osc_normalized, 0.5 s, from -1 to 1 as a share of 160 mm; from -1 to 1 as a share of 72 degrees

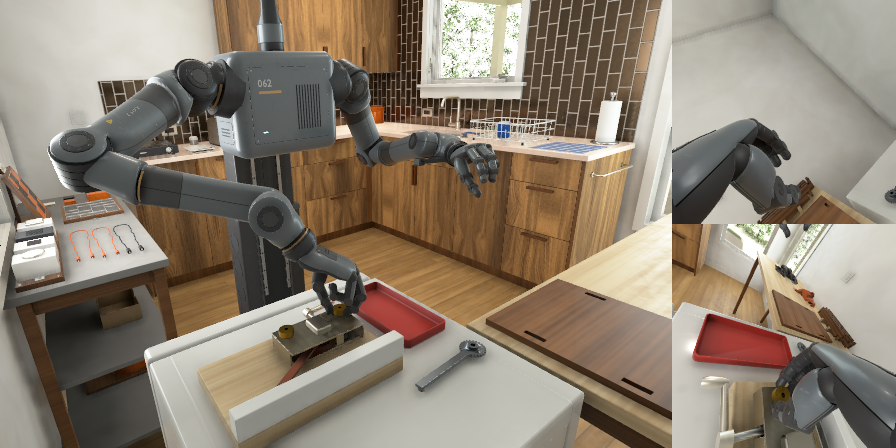R 488 -130 78, 2 1 -100, 58 81 2, 16, tips 17 30 123, 25 64 124, 6 62 123, -13 40 60. L 509 248 253, 70 -30 -65, -60 25 -76, 36, tips 17 -21 124, 26 -73 125, 6 -73 124, -13 -40 67. Camera 1046 -506 482, -78 53 -33, 57 82 -4

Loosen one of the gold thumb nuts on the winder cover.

[0.014, -0.003, -0.008, -0.016, -0.008, 0.654, 0.96, -0.017, -0.093, 0.056, 0.003, 0.045, 0.020, 0.000, 0.042, 0.023, -0.001, 0.009, -0.015, -0.002, 0.004, 0.000, 0.000, 0.000, 0.000, 0.25, 0.000, 0.000, 0.000, 0.000, 0.000, 0.000, 0.000, 0.000, 0.000, 0.000, 0.000, 0.000]
